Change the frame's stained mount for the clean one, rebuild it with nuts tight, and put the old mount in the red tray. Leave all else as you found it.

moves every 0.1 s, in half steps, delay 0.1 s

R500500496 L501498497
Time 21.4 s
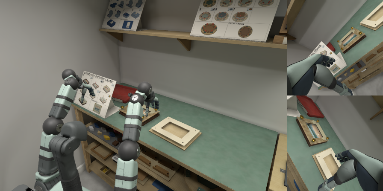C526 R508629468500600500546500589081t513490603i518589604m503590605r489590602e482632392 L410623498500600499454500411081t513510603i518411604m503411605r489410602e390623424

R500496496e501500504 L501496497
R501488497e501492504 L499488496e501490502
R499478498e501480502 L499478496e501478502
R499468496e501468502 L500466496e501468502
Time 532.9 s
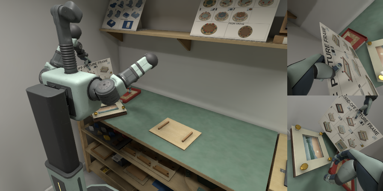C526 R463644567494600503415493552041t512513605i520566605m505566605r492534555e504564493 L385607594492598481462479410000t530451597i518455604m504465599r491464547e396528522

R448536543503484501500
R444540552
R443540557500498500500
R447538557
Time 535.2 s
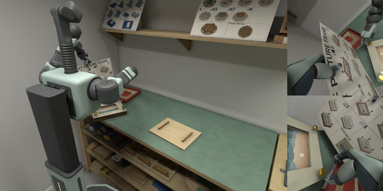C526 R441661591493600504411492546041t512513605i520566605m505566605r492534555e477587514 L385607594492598481462479410000t530451597i518455604m504465599r491464547e396528522

R510540494
R510546494
R509540495
R506532494
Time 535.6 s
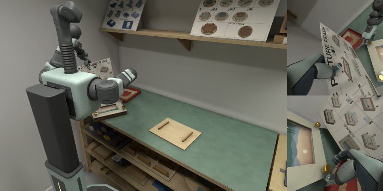C526 R443669591493600503411492546041t512513605i520566605m505566605r492534555e476594515 L385607594492598481462479410000t530451597i518455604m504465599r491464547e396528522

R503520494
R501510493
R499506494 L501496497502500499500
hold
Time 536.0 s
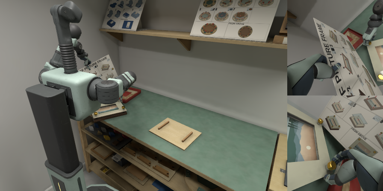C526 R443672591494600504411493546042t512512604i520566605m505566605r492534555e475596515 L385607593492598481462479410000t528448596i518457603m504465599r491464547e396528522

hold
hold
R498502497496500493500 Lt489495498
R497498495491500484500
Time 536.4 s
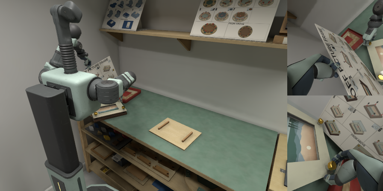C526 R444672591496600502411496546042t512512604i520566605m505566605r492534555e474596515 L385607594492598481461479410000t527443593i517460602m504465599r491464547e396528522

R500496496493500488500 Lt489499501
R506498494 L501500497t491501503
R516498491 Lt491502503
R523498487
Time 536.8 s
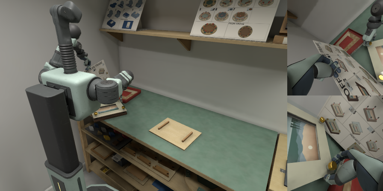C526 R444672590501600499411502546042t512512605i520567605m505567605r492534555e472594515 L385607594493598481461480410000t526440591i517459602m504465599r491464547e396528522

R526498485 L501498497
R530500483 L500500500
R531500482 L499500503498500501500
R535498480500498500500m501497500 L500502504497500499500t490503504i500503499m500499501r500499499
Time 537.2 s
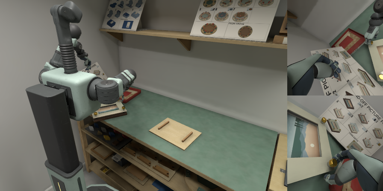C526 R448672588501600499411501546046t512512605i521572605m504569605r492534555e477592514 L385607594493598481462480410000t526442592i517460602m504465599r491464547e395528522

R541498479 L500502509497500499500t487523513i502493502m501493506r500502509
R543498478i498492500 L502504512496500500500t489522513i501494502m501494506
R546498479 L502506515495500498500
R546498479502498499500i498494500 L498506517495498498500t490510505i500495502
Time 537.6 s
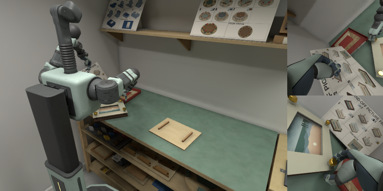C526 R456672584501600499411501545045t512512605i522571605m504568605r492534555e483590512 L385608597493597478461477411000t523459603i518455603m505459604r491466555e393529527

R549498477 L496506521495498498500
R543498478499498498500 L498506517495500498500t498500500i500499500
R527498487i498494500 L502502508
Li501500500
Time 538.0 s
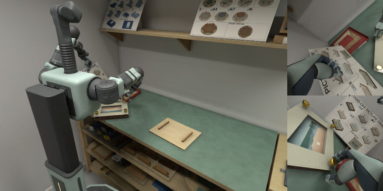C526 R464672581502600499410502543046t512512605i522573605m504569606r492534555e487588510 L384610602494596473462473412000t515465606i518452604m505458605r491466556e390530532

L502498495t499499499i501500501
R508498493
Lt499491496i500500499m500503498r500500499
Lt501479491i499506497m499509495r500500497
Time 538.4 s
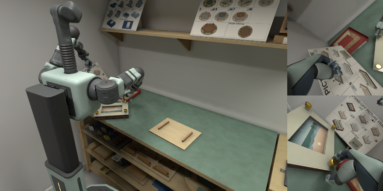C526 R464672581502600499410502543045t512512605i522571606m504569606r492534555e488588510 L384610601494596474462473412000t515463605i519452605m505459605r491466556e390530532

R501498497500500500500 Lt502473486i498511495m499513493
Lt502480488i498511495m499509494r500500498
Lt502489492i498509496m500504497r500500498
Lt501498498i499503499r500500498
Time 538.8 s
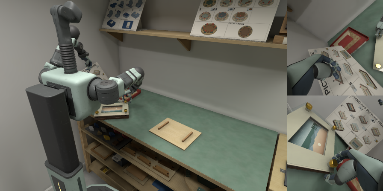C526 R464672580501600498410502543044t512512605i522568606m505569606r492534555e488588510 L384610602494596474462473412000t514440593i519458601m504470598r491466553e390530532

Ri498498500 Lt499503502i500501499m500499501r500500498
Lt499505504r500500498
Lt499503503i500501499r500499498
Lt499501501r500499498
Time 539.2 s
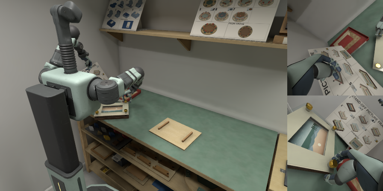C526 R464672581502600498410502543044t512512605i521569606m505569606r492534555e487588510 L384610602494596474462473412000t514441594i520459600m504469599r491466550e390530532

Lm499501500r500499498
Lr500499498
Lt499500500i499500499r500499498
R505500493 Li499500499
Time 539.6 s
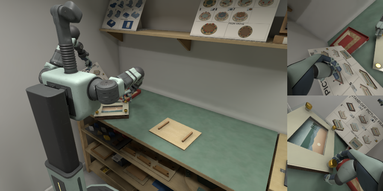C526 R464672581502600499410502543044t512512605i520570606m505568605r492534555e488588510 L384610602494596473462473412000t515441594i521458600m504470599r491464547e390530532

R517500486 Lt499500500m499500499r500499499
R530498481 Lt499500501i499500500r500499499
R541498475 Li499500500m498500499r500499499
R546500472500498500500 Lt499501501r500500499
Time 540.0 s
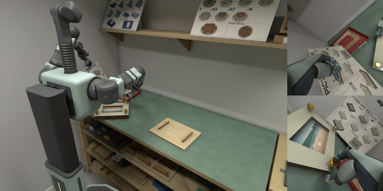C526 R468672579502600499410502543045t512512605i520572606m505568605r492534555e491587508 L384610602494596473462473412000t517440594i522457600m504468599r491463546e390530532

R549498473 Lt499500500i499501500
R549498473i499492500 Lr500501500
R550498474502500499500i498490500
R550498474502498499500i498489500 Lr500500501
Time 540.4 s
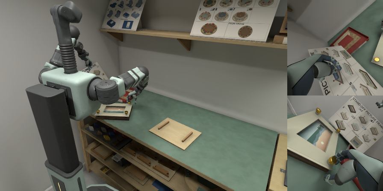C526 R477672574502600498409502542046t512512605i522577605m505566605r492534555e496585505 L384610602494596474462473412000t517440594i523457600m504469598r491464546e390530532

R550498474 Lt498501501
R552498473 Li499501499
R552498473
R552498473
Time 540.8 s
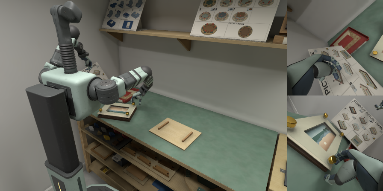C526 R486672569502600499409502541046t512512605i521577605m505566605r492534555e501584501 L384610602494596473462473412000t517440595i523457600m504469598r491463547e390530532

R552498473502498499500
R552498473 Lt499500500
R552498473 Lm497500499
R549498473500498500500i500490500
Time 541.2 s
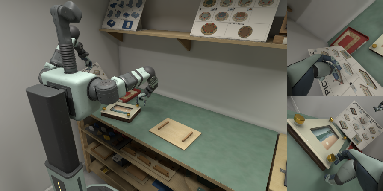C526 R496672565502600500409502541045t512512605i519574605m506566605r492534555e505584498 L384610602494596473462473412000t516440595i523457599m503470598r491463547e390530532

R543500471
R543500474i500499500
R542498477i500501500
R540498478500498500500 Lt499507505i501497501m499494504r500499498
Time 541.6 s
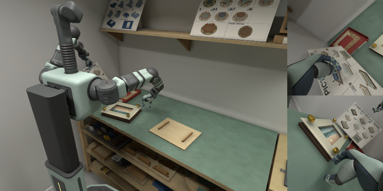C526 R506672559502600499408502540041t512512605i520565605m506566605r492534555e509585494 L385610601494596474462473412000t516440595i522457599m503471596r491463547e390530532

R540498478 Lt499514508i501493503m497492505
R542498477 Lt498520509i501491503m497490506
R539498476502498499500 Li501493502r500501502
R537498477 Lm499498502r500501503
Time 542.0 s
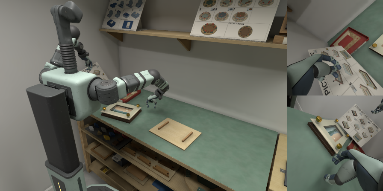C526 R515672555502600500408502539041t512512605i520566605m506566605r492534555e511587491 L384610601494596474462473412000t514453602i523451602m502461602r491463545e390530532

R530498481 Lt501499499i499501500m500502499r500502504
R525498484 Lt502485493i497508498m501506497
R523498485 Lt503477487i496512497m500510494r500500501
R518498488 Lt502482489i497510497m500508496r500499499
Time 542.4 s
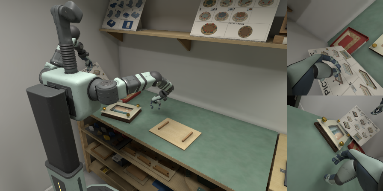C526 R523672551502600500408502539041t512512605i520566605m506566605r492534555e513589489 L384610601494596474462473412000t514453602i523451602m503464601r491465549e390530532

R509498491 Lt501495497i498504499m499501500r500499498
Lt499508505i500497502m499495503
Lt499515507i500494502m499492504r500499498
Lt500513506m500494504r500500499
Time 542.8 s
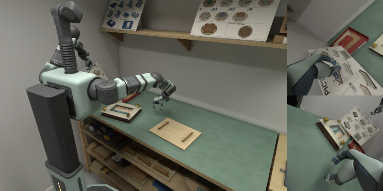C526 R525672550502600500408502539041t512512605i520566605m506566605r492534555e513590489 L385610601494596474462473412000t513448600i522453603m503465601r491464547e390530532

Lr500501502
R497498499500498500500 Li501497501m501498501
Lr500501503
hold
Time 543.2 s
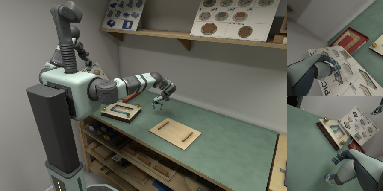C526 R525672550502600500408502538041t512512605i520566605m506566605r492534555e513590489 L385610601494596474462473412000t514452602i522451603m504462603r491465549e390530532

Lt499508503
Li501497501r500500501
R496498497 Lt499509502
R495498498 Lt498509502
hold
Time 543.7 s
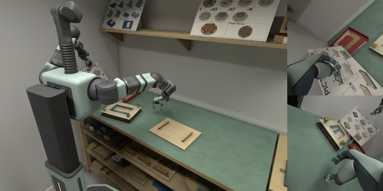C526 R524672550502600500407502538041t512512605i520566605m506566605r492534555e513590489 L385610601494596474462473412000t514453601i523449604m504462603r491465551e390530532

hold
R496494497 L502500495m500498501
R496476497500504500500i500499500m500499500 L518506483503506498500t498508503i500499501m500495502r500500501
R495454496501506502500 L538514470510514497500t498518504i500493501m501485503r500501502
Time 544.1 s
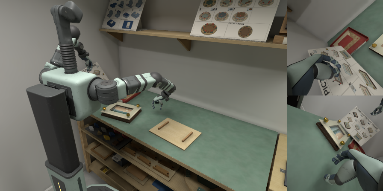C526 R524671551502600500408502539041t512512605i520566605m506566605r492534555e513588489 L386611600494597475460474412000t514458603i523448604m504462603r491465551e391530531

R485436490501506502500 L558522456515520494500t498528503i499488501m501476502r500501504e532498466
R471432482501508502500 L569528448517524493500t498527501i499487500m500479500r500501504e516488459
R447446475501518502500e512422459 L573530443518526492500t499517499i498492500m500486499e500480459
R428470469501526502500e514434451 L572532441518526492500m500493500e492480465
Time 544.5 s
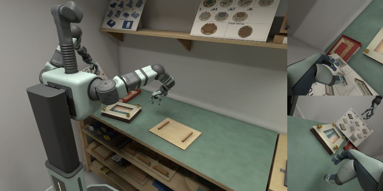C526 R518658548500600501412500547040t512512605i520565605m506565605r492534555e516572482 L401616590496599487445487418037t512486606i522435605m505438604r491466555e395527522

R417484466500526500500e510448456 L570534440518526492500t500502499e487484477
R413492464498524501500 L565542441518528492500i499500500e480488493
R412496465498522501500 L553554438510526494500e475494516
R412496466500522500500 L540562436503524498500e485506531
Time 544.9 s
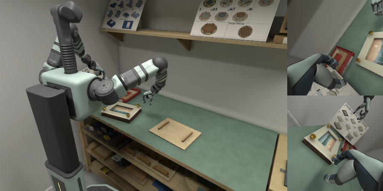C526 R498656539500600500423500564040t512512605i520565605m506565605r492534555e517562472 L417627576500600500428500431041t512488605i521434605m505435605r491466555e391524519

R412494466500522500500 L528568436500522500500t500499500i499500500m500500501
R414494465500520500500 L520572434499522498500e512526546
R419496465501520502500 L516574434499524498500e502532561
R425496469501520502500 L512570440500526500500e507540562
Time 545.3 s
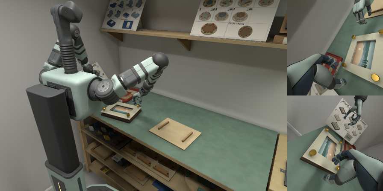C526 R480655532500600501434499576040t512512605i520565605m506565605r492534555e517557468 L422643562500600500417500445040t512487605i520434605m505434606r491466555e392529528

R435498474500520500500 L506566449500522500500e520544553
R444502478500518500500 L502560458500514500500e522546547
R461514483500514500500 L497552465499510498500e515544544
R476526490500508500500 L493542474499508498500e508540539
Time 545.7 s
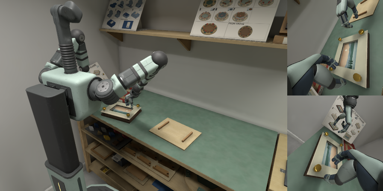C526 R471656528500600501443500582040t512512605i520565605m506565605r492534555e516557470 L422654555500600500411500453040t512487605i520434605m505435606r491466555e396538539

R486526496500506500500 L491532484500506500500e503532530
R495520498500504500500 L492522491500504500500
R498510497 L496510493
hold
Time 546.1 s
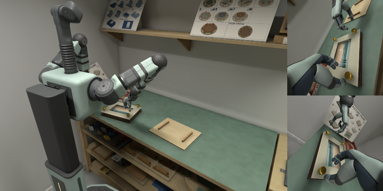C526 R469661528500600501446500584040t512512605i520565605m506565605r492534555e516560473 L421659552500600500410500456040t512487605i520434605m505435606r491466555e396543544

L498500497
hold
hold
R498500501
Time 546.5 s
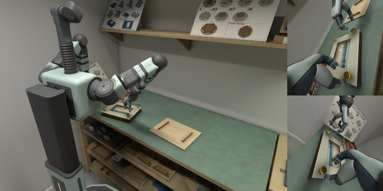C526 R469661528500600501446500584040t512512605i520565605m506565605r492534555e516560473 L421660552500600500410500456040t512487605i520434605m505435606r491466555e396544544

hold
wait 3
L497498499
L496498500
hold
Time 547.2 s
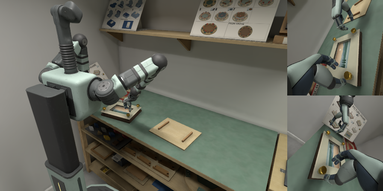C526 R469661528500600501446500584040t512512605i520565605m506565605r492534555e516560473 L421659552500600500410500456040t512487605i520434605m505435606r491466555e396544544

L497500499
hold
hold
R499520498 L498520497
R499540498 L497540495
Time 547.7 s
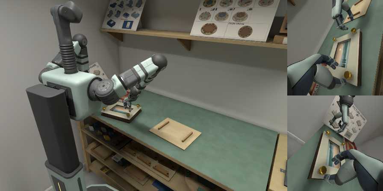C526 R469661528500600501446499584040t512512605i520565605m506565605r492534555e517561474 L421660552500600500410500456040t512487605i520434605m505435606r491466555e396545545

R500544500 L498546497
R499540503 L499542498500502500500
R497530499 L498532497
R498520497 L496520497
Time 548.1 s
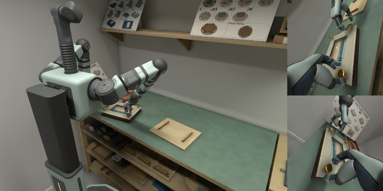C526 R470671528500600500446500584040t512512605i520565605m506565605r492534555e517568478 L421670552500600500410500457040t512487605i520434605m505435606r491466555e398555551

R498508497 L496508497
L496502497
Rt500501500
hold
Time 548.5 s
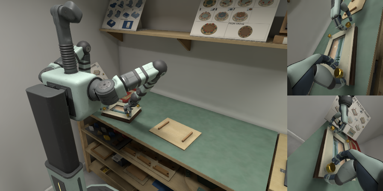C526 R469672528500600501446499584040t512513605i520565605m505565605r492534555e517569478 L421671552500600500410500457040t512487605i520434605m505434605r491466555e398556552

hold
Rt500503500i500497500m500497500 Lt500496500i500503500m500504500
Rt500507500i500493500m500493500 Lt500492500i500507500m500507500
R499502498t500510500i500490500m500490500 Lt500490500i500510500m500510500
Rt500503500i500499500m500499500 Lt500495500i500505500m500505500
Rt501512498i500495499m500496499r500500498 Lt500495500i500505500m500505500
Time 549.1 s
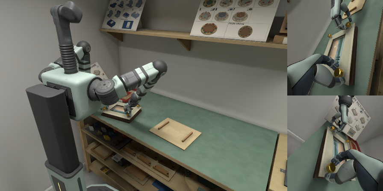C526 R470672528500600501446499584028t512518605i520559605m506558605r492534555e517569478 L421671552500600500410500457025t512479605i520442605m505442605r491466555e398556552

Rt502519495i499492498m499493498 Lt501496499i500501500m500502499
Rt503521494i499490498m499491497r500500497 Lt501489497i499505499m500505498r500500498
Ri499492498m500493498 Lt502482494i499508498m500509497
Rt503511497i499494499r500500498 L498500501t501482494i499509498m500510497r500500497
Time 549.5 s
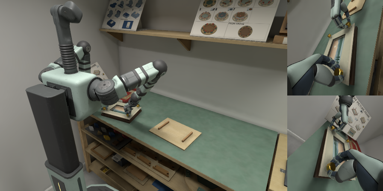C526 R470672528500600501446500584013t511528603i520554604m504553603r492534553e517569478 L421671552500600500410500457017t513474604i519445605m505445605r491466555e398556552

Rt503512496i499494499m500495499r500500498 Li499506498
R494498497t503514496r500500498 Lt500487496r500500498
R492500498498500501500i498491497m500494498r500500498 L499496503t499489496i500503499m500505498r500500498
Rt503514496i498491497r500500498 Lt499492498i500502500m500504499r500500498
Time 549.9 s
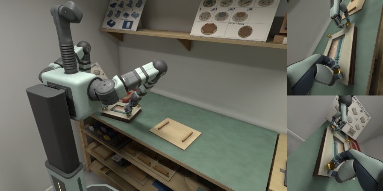C526 R470672528501600501446500584013t511528602i520556605m504552604r492534550e517568478 L421671551499600500410499457011t515471603i519449604m505447605r491466552e398556551

Ri498490497r500500498 L498496505t499495498i500501500m500503499r500500498
R497500502500500500500t503511497m501498499r500501498 L497500502500500500500t498496499i500500501r500499498
Rt503508498
R498502501t502506499i499494500m501499500 Lr500499499
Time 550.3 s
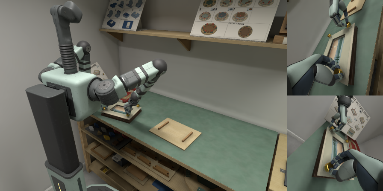C526 R470670528500600501446500584006t512532602i520553604m504549603r492535548e517568477 L421671552499600499410499457013t514473604i520448605m505447605r491466549e398556551

Rt502504500i499496500m501500500r500501500 Lr500499499
Rt501501500i500497500m500501500r500501501 Lt499494499
Rt500501500r500500502 Lt499495499
Rt500500501i500499499m500501500 Lt499496499i500499500m500502499r500500501
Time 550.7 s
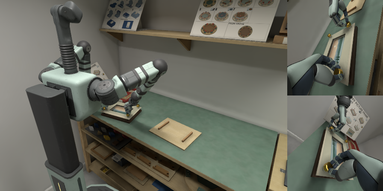C526 R470670528500600501446499584009t512530603i520553605m505550604r492536548e517567477 L421671552499600500410499457014t514474604i520448605m505447605r491465548e398556551

Rt501494501i500504500m501507501r500499504 Lt499497499
Rt501487502i500510501m501512502r500499505 Li500499500r500501502
Rt501485501i500511501m500512501r500499505 Lt498497499m501502499r500501502
Rt502486501i500509500 Lt498497499m501502500r500501503
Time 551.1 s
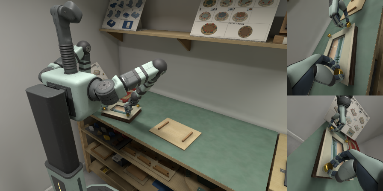C526 R470670528500600500446500584025t512522604i520559605m506559605r492534553e517568478 L421671552499600499410499457017t515476605i520447605m505445605r491465550e398555551

Rt501494500i500504500
Ri500501500 Lt497494499m500504500
Rt500501500 Lt497491498i499502500m500504499r500499499
Lr500499498
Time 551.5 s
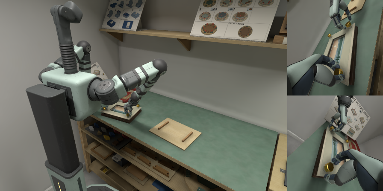C526 R470671528500600501446499584038t513514604i520565605m505564605r492534555e517568478 L421671552499600500410499457018t515476605i520446605m505445605r491465551e398555551

Lt497492498
Lt497494498i500501499
Lt497495499
Lm500503500r500501501
Li500501500m500503499
R496502497 Lt497492498m500504499
R492506498497500499500 Lr500499499
R492508498 Lt497494498
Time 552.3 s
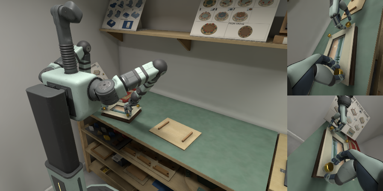C526 R470671528500600500446500584038t513514604i520565605m505564605r492534555e517568478 L421671552499600500410499457018t515476605i520446605m505445605r491466551e398555551

R496506500 Lt497495499m500503500r500499500
R497504499 Lr500501501
Li499500500
Rm500501500 Lt497496499r500501501
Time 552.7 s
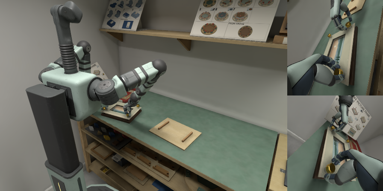C526 R469672528500600500446500584038t513514604i520564605m505564605r492534555e517569479 L421671552499600500410499457019t515476605i520446605m505445606r491466552e398555551

Lr500500501
Lr500500502
Lm500502499
Ri500501500m501501500 Lt497497499
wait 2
Rt500502500i500498500m500499500 Lt498493498i500502499m501504499
Rt500506500i500495500m500495500 Lt498491498i500503500m500505499r500500498
Rt500509500i500491500m499491500 Lt498489497i500503499
Rt500510500i500495500 Lt498488497i500504499m500507498r500500498
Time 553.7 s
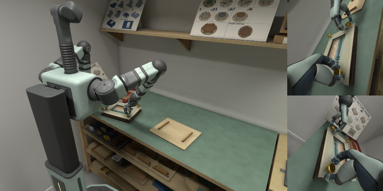C526 R469672528500600500446500584035t513514605i520562605m506562605r492534555e517569479 L421671552499600500410499457018t515476605i520446605m505445605r491466552e398555551

Rt500506500i500495500 Lt497490497i500503499m500506498r500500498
Rt500507499i500496500m500497500 Lt497492498i500502500m500505499r500500498
Rt500506499i500499500m501500500 Lt497493498i500501500r500499498
Rt501511498i500497499m500497499 Lt497494498m501504499
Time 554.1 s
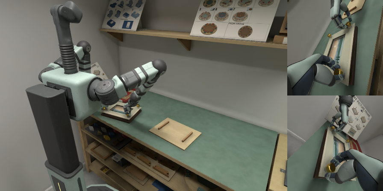C526 R469672528500600499446501584027t512516605i520556605m505556605r492534555e516568479 L421671552499600500410499457018t515476605i520446605m505445605r491465549e398555551

Rt502518496i499494498m500494498r500500498 Lt497495499i499500500r500499500
Rt502523494i499492498m499492497 Lt497495499m500503499r500500502
Rr500500497
Rt502520494i499492498m500492497 Lt497496499r500501502
Rr500500498 Li501500500r500501502
